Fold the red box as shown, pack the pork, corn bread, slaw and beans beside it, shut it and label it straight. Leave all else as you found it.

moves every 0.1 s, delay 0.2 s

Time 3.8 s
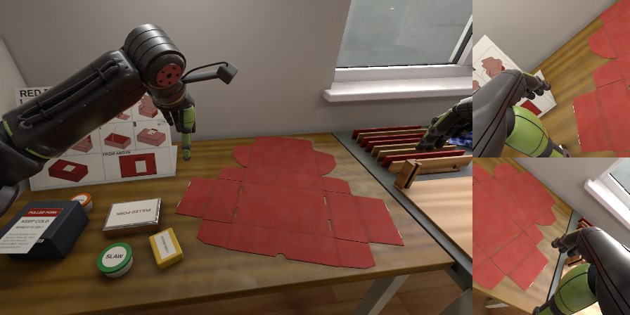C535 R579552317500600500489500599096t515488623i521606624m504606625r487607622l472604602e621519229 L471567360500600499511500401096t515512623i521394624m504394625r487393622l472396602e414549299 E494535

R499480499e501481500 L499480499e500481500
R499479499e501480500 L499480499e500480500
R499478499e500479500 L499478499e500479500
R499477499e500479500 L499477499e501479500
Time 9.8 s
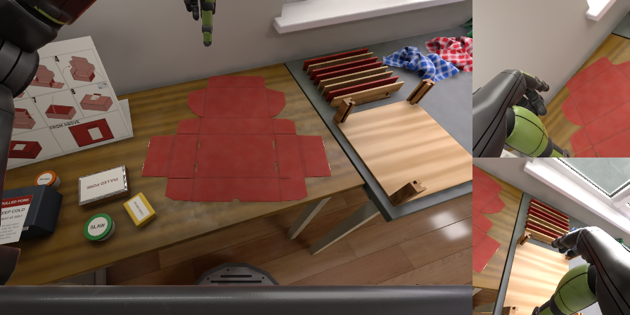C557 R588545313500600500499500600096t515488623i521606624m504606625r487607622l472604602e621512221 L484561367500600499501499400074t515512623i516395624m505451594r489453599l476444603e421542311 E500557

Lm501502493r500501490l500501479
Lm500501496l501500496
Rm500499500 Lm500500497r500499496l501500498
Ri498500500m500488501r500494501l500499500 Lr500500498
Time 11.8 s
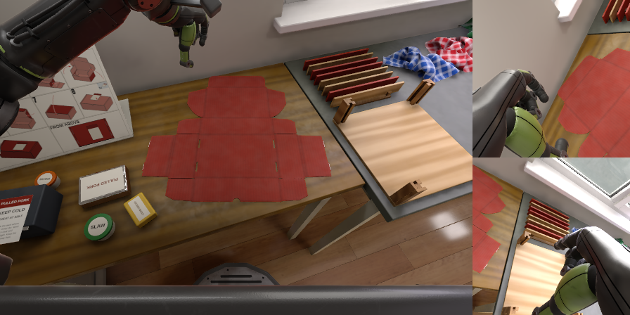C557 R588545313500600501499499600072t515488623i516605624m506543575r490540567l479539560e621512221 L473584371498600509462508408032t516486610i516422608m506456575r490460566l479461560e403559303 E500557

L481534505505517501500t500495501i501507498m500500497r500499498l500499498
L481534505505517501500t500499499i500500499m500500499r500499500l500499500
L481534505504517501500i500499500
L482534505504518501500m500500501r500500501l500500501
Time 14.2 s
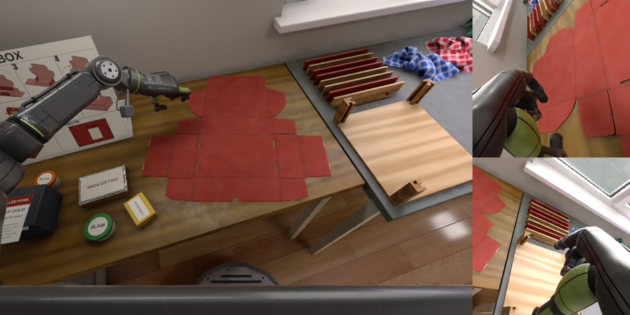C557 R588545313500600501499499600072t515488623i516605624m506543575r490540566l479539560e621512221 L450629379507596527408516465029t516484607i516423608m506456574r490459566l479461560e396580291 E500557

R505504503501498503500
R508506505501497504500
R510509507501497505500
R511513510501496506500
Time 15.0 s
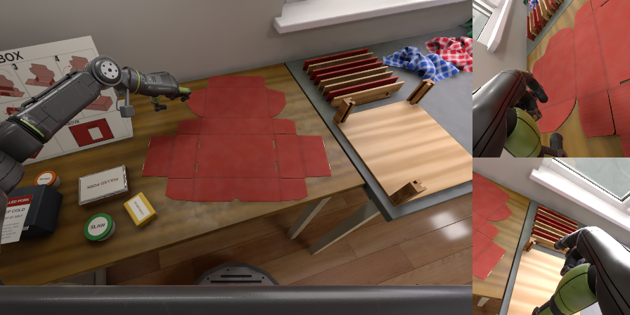C557 R594553320486599501489497599072t515488623i516605624m506543575r490540566l479539560e630529227 L450629379507596527408516465029t516484607i516423608m506456574r490459566l479461560e396580291 E500557

R496535523501489507500e507540529
R490539525501487506500e504540533
R482543527500486506500e500542536 Le500500499
R473544528501484505500e495542541
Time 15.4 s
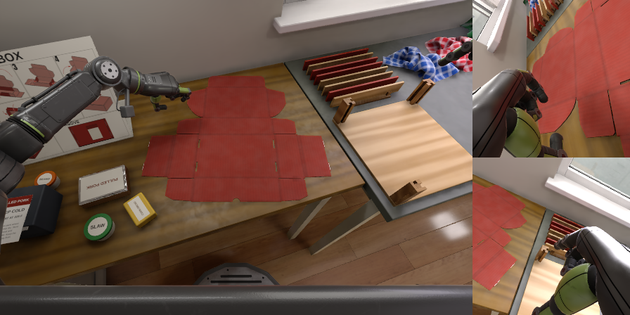C557 R594568330474597499475495597072t515488623i516605624m506543575r490540566l479539560e632546239 L450629379507596527408516465029t516484607i516423608m506456574r490459566l479461560e396580291 E500557

R464543529502482504500e490537545
R457544527502481502500e486533544
R450541525502480501500e481528547
R444538522503479499500e476525548
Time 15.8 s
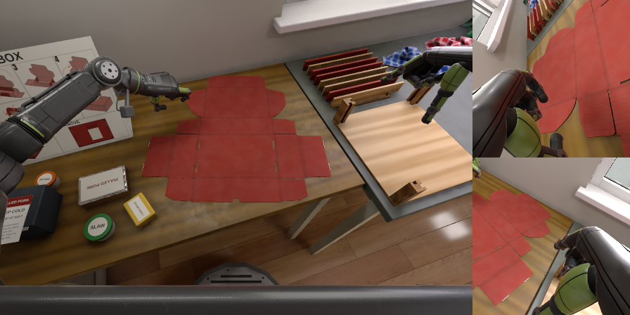C557 R581588342468594492451491587072t515488623i516605624m506543575r490540566l479539560e628562258 L450629379507596527408516465029t516484607i516423608m506456574r490459566l479461560e396580291 E500557

R441536519504479498500e472522547
R439533516504478497500e469516545
R440529512505478495500e467510544
R442524508506478494500e466506540
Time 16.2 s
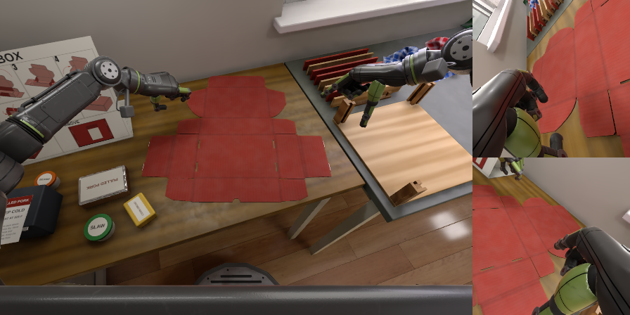C557 R557605352473595486426489566072t515488623i516605624m506543575r490540566l479539560e617572278 L450629379507596527408516465029t516484607i516423608m506456574r490459566l479461560e396580291 E500557

R445521505507479494500e465503537
R449518503507480494500e466500532
R455516502507482494500e467498528
R461513501507484494500e469497524
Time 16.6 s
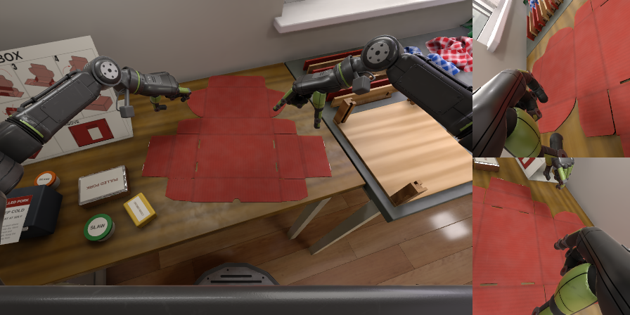C557 R532616355487598488408492537072t515488623i516605624m506543575r490540566l479539560e602573294 L450629379507596527408516465029t516484607i516423608m506456574r490459566l479461560e396580291 E500557

R467510499506485495500e472496520
R473508498505487495500e476496515
R479506499505490496500e480496512
R485504499504493497500
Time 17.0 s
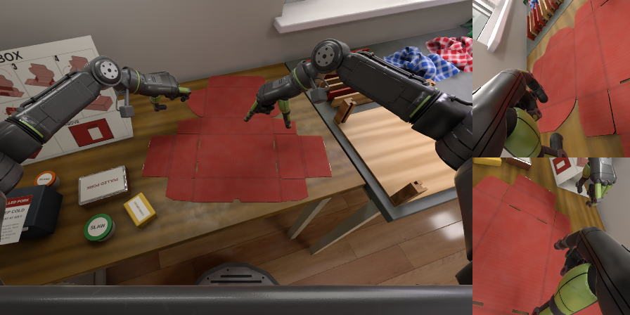C557 R516622356498600495401498513072t515488623i516605624m506543575r490540566l479539560e590571302 L450629379507596527408516465029t516484607i516423608m506456574r490459566l479461560e396579290 E500557

R491502498502495498500
R496500498501497499500
R499499499
hold
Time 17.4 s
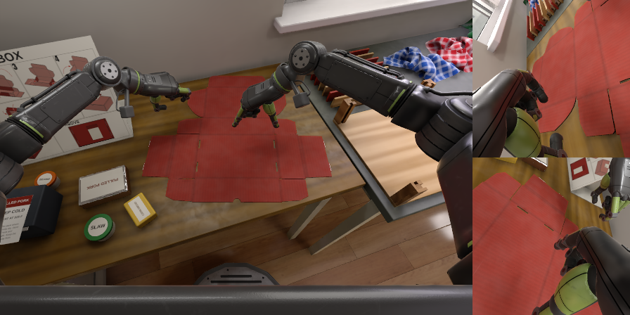C557 R510624356503600499400503503072t515488623i516605624m506543575r490540566l479539560e586571305 L450629379507596527408516465029t516484607i516423608m506456574r490459566l479461560e396580290 E500557

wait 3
R501499498
hold
R502498498
hold
hold
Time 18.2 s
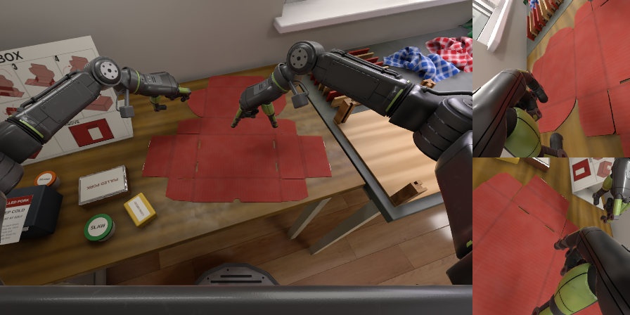C557 R511624356503600500400503503072t515488623i516605624m506543575r490540566l479539560e586571305 L450629379507596527408516465029t516484607i516423608m506456574r490459566l479461560e396580290 E500557

R500499499
R500504499t500509501i499491501 L501506499
R499516499t500508502i500492502m500500499r500500499l500500499 L502523499
R499527499t500505501i500496501r500500499 L502538500500501501500
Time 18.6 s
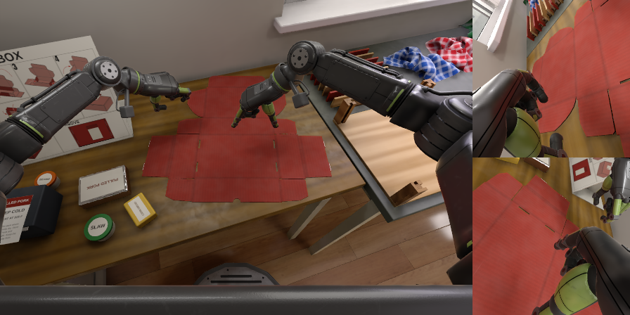C557 R511625356502600500400502503069t515489623i515603624m506543575r490540566l479539560e586571305 L450630379507596527408516465029t516484607i516423608m506456574r490459566l479461560e396580291 E500557

R500531500t500511502i500489502 L502543500e518517504
R500531499t501527501i501472501m500500497r500500497l500500498 L501539500500500500500e517515503
R501530498t500501500i500498500m500501500r500500501l500500501 L500530499
R501526498501501500500t500512500i500489500m500500499r500500499l500500499 L500519498
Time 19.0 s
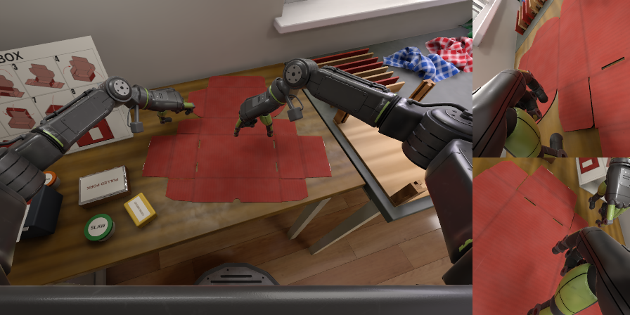C557 R510638356503600500400503503046t515505626i515587627m506543573r490540565l479539559e583577304 L450648379507596526408516465029t516484607i516423608m506456574r490459566l479461560e403587291 E500557

R500518499t499486498i499516498m500500502r500500502l500500501e494506500 L501507499
R500511499
R501509500
R500510500
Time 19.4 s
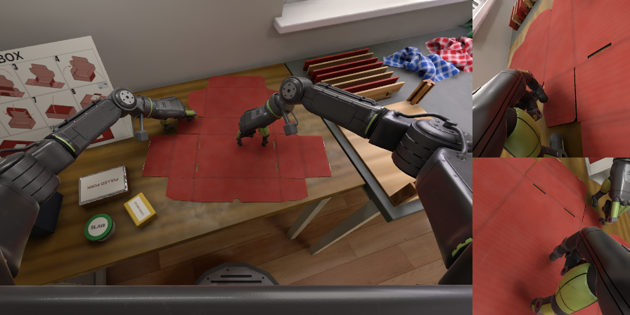C557 R510647356503600500400503504050t515503625i515591626m506543574r490540566l478539559e581581304 L450653379506596527408516465029t516483607i516423608m506456574r490459566l479461560e405590292 E500557

R501511499
R501513498i500501500
R502513498i500501500 Lt501501501
hold
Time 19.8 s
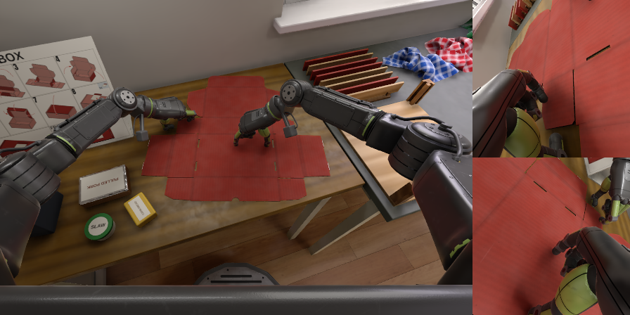C557 R510648357500600501400500504057t515498624i515596625m506543574r490540566l478539559e580583304 L450653380506596527407515465029t515483607i516423608m506456574r490459566l479461560e405590293 E500557

hold
L507501499
Ri500501500 L513500499t502501500
L514500500t502501500
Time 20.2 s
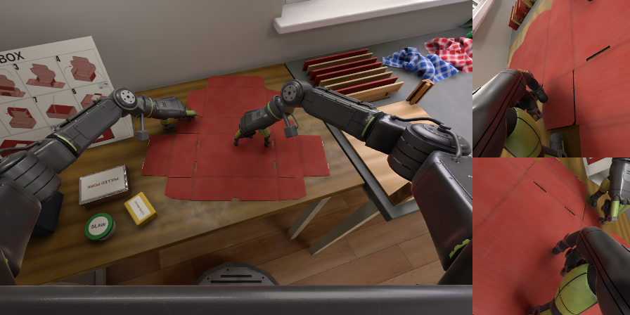C557 R510648358499600501400499504057t515498624i515595625m506543574r490540566l478539559e580583304 L451653380506596527408515465029t515484607i516423608m506456574r490459566l479461560e406590293 E500557

L511500500500500499500
L509498498502502494500
Ri500502500 L507495498504503489500t502498499
L505492498505503487500t503496499
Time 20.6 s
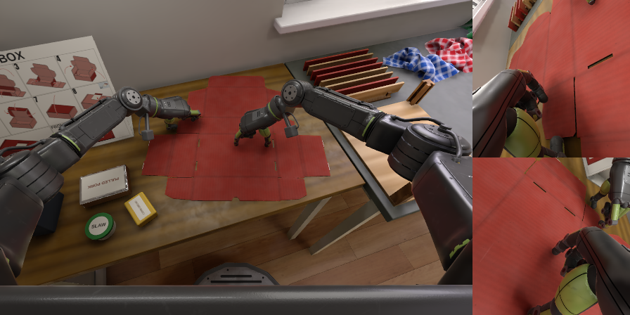C557 R510648358499600501400499504057t515497624i515595625m506543574r490540566l478539559e581583303 L454652380511595529408520467033t514487608i516423608m506456574r490459566l479461560e407591293 E500557

L506489498505503487500
Ri499503500 L508485498504502489500t504495498
L511482498502502493500
Ri499504500 L514480498t505495497
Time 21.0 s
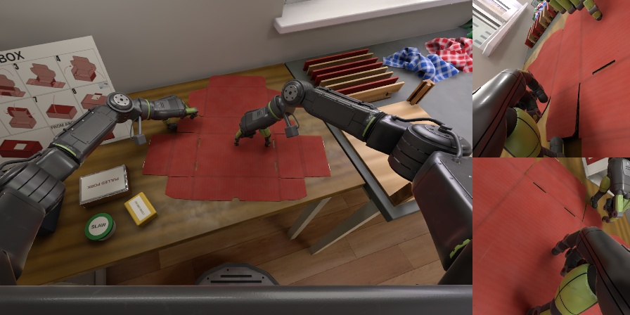C557 R510648358499600501400499504057t515497624i515594626m506543574r490540566l478539559e581583303 L455648380525591534411535471032t514487608i516423608m506456574r490459566l479461560e406594289 E500557

Ri500504499 L518480498t505495497
Rt499502501i500505499 L521481498t506496498e496493502
Rt500507501i501500500 L525483498e498493504
Rt500514501i501492501m500500497r500500497l501500498 L527487498e501496504
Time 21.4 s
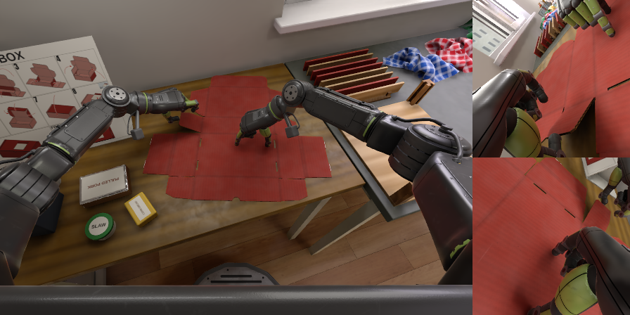C557 R510648358499600501400499504057t515497624i514595626m506543574r490540566l478539559e581583303 L459639380527590534411537473027t514482606i516423608m506456574r490459566l479461560e404592290 E500557

Rt500520501i501484502 L528490497t505501500e503498504
Rt501523500i501480501m500500497r500500497l501501497 L529494497500500499500t505503501e505499504
Rt501518501i501483501m501500497r500500497 L529498498t505504501
Rt501509500i501488500m501500497r500500497l501500498 L529505498t504505501
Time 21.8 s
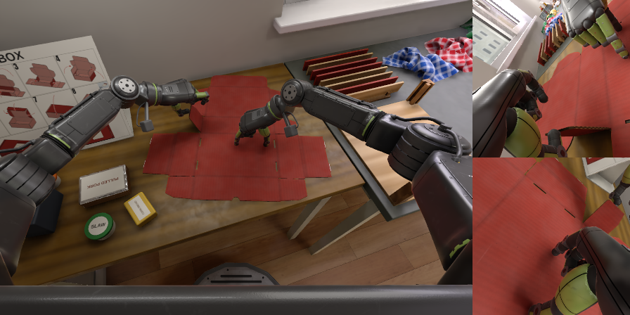C557 R509648358500600501400499504048t515505625i514592627m506543571r490540563l479539557e580582304 L469633380528590535412538473025t517479605i516423608m506456574r490459566l479461560e404589292 E500557

R505514497t501501500i501493500m500500497r500500497l500500498 L529513498t503506501
Rt500497500i501496500m500500497r500500497l500500498 L527518498499500501500t501506501
Rt500495500i500498500m500500497l500500498 L524516500
Rt500494500i501500500m500501498r500501498l500501498 L520518500499499502500t498502500
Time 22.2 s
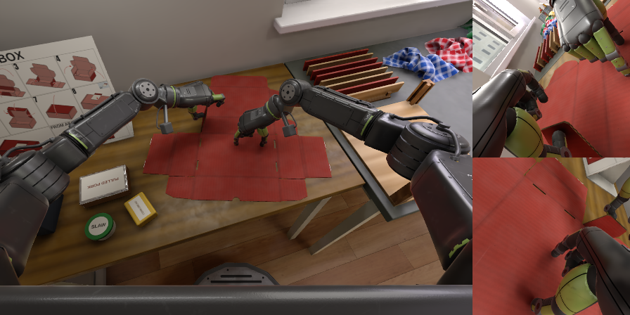C557 R509648358500600501400500504043t515509625i515591626m506543568r490540560l479540554e580582304 L480637379528590534411537473030t520484607i516423608m506456574r490459566l479461560e411591294 E500557

Rt500493500i500501500m500501500r500502500l500501500 L517522500499498504500t497502500
Rt500492499i500502500m500500502r500501501l500500502 L512522500499499505500t497501500
Rt500491499m500500503r500500503 L507520500499499504500
Ri500502500m500499503l500499503 L503512500499499502500t498500499
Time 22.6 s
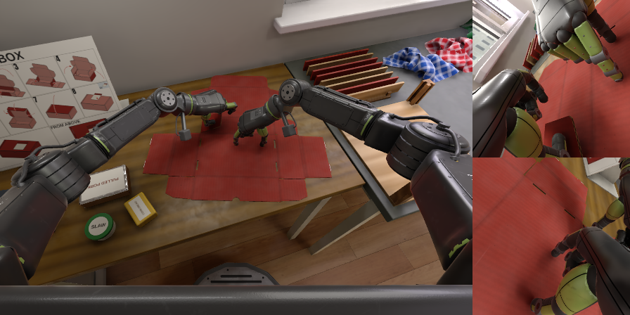C557 R509648358500600501400500504046t515507625i515592626m506544567r490541559l479541554e580582304 L487646379523592532410533471031t517486607i516423608m506456574r490459566l479461560e418594296 E500557

Rm500500503r500500503 L500502500
Rt500496500 L494491499500501498500t499500499
Ri501501500m500500502r500500502l501500501 L489480500501501497500t500500499e484493498
Rl501500501 L491483500
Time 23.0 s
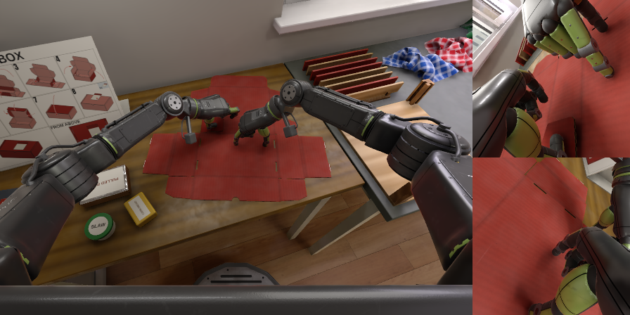C557 R509648358500600501400499504052t515502625i515594626m506544570r490541563l478540557e580582304 L486646379522592532410532470030t515485607i516423608m506456574r490459566l479461560e418594297 E500557

Rm500500502 L497492500501500499500
Rr500499501l500500501
hold
hold
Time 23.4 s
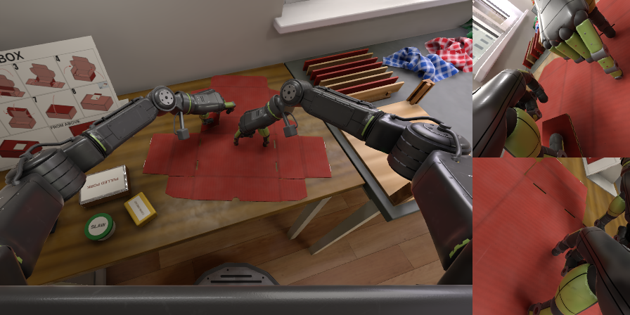C557 R509648358500600501400500504052t515502625i515594625m506544572r491540564l479540558e580582304 L485643380523592533410533471030t515484607i516423608m506456574r490459566l479461560e414592296 E500557

hold
L500500500
L501501500
hold
Lt501500500
L500499500
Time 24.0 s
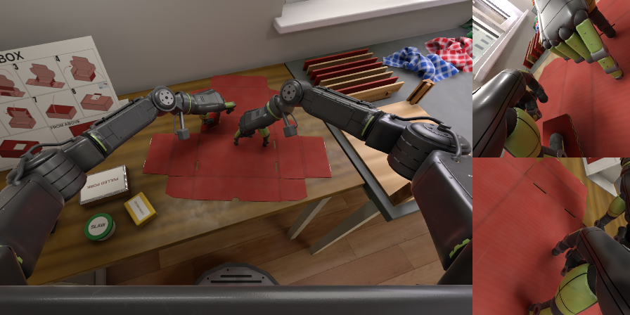C557 R509648358500600501400500504052t516502625i515594625m506544573r491540564l479540558e580582304 L485643380523592533410533471030t515484607i516423608m506456574r490459566l479461560e415592296 E500557

hold
L493495500500501499500
L482487499501501497500
L472485499502501496500
L468491499
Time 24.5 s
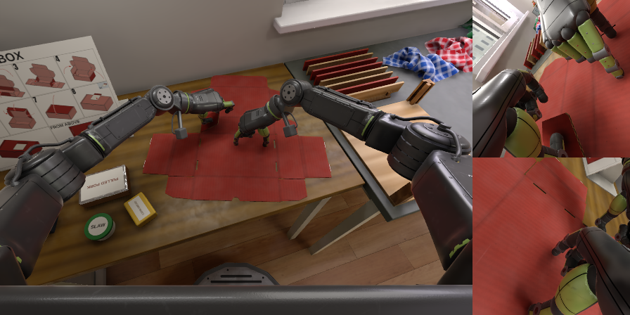C557 R509648358500600501400500504052t516502625i515594625m506544573r491540564l479540558e580582304 L482641380525591533411535472029t516484607i516423608m506456574r490459566l479461560e412592295 E500557

L468499500500500498500
L470507501500500499500
L476500496
L484481488e476489491
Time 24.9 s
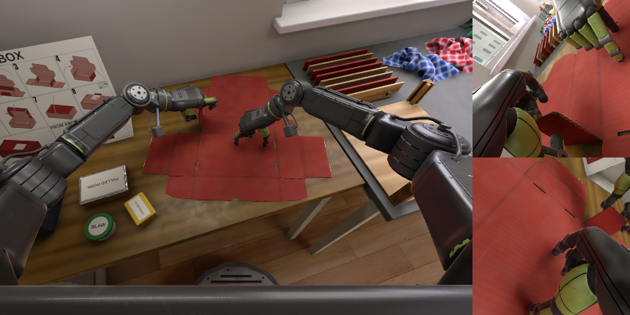C557 R509648358500600501400500504052t515502625i515594625m506544573r491540564l479540558e580582304 L468639380529589534412539473030t516484607i516423608m506456573r490459566l479461560e406593291 E500557

L494471481499496500500e468482487
L503478474496490500500e468482484
L509492470495487500500
L511501470495486500500e482492487
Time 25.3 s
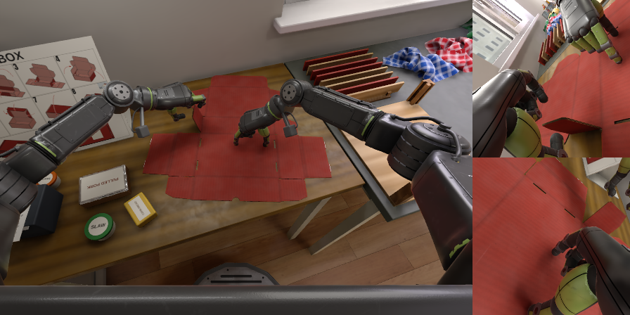C557 R510648358500600501400500504053t516501625i515593625m506544573r491540564l479540558e580583304 L465631372526590534414537465030t516484607i516423608m506456574r490459566l479461560e394587285 E500557

L513504472494486499500e490503486
L514506473494486499500e497513485
L513506473494485500500
L512506473494484500500
